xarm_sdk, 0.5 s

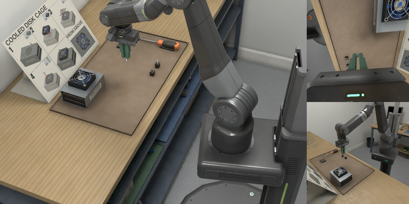R 493 -275 147, -1 0 -100, 96 -27 -1, 8. Base. Camera 130 1134 1317, 13 -70 -70, -99 -15 -3
arm.set_servo_cartesian([492.8, -274.7, 146.9, -179.6, 0.2, 74.2])
arm.set_gripper_position(64)
base.move(0.0, 0.0, 0.0)

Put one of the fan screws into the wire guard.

arm.set_servo_cartesian([603.6, -212.1, 151.1, -179.8, 0.0, 74.2])
arm.set_gripper_position(42)
base.move(-0.1, -0.1, 0.0)
